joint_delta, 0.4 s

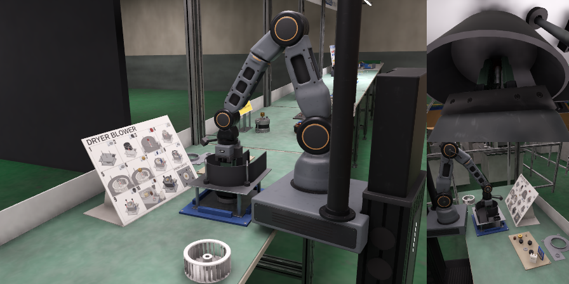R joints -12 11 139 0 31 1, 347 60 114, 0 0 -100, 17 -98 0, 18. Torso joints 529. Base. Camera -334 1054 550, 58 -77 -26, -81 -59 -3

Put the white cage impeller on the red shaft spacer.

R500504499500497500510 B500500500
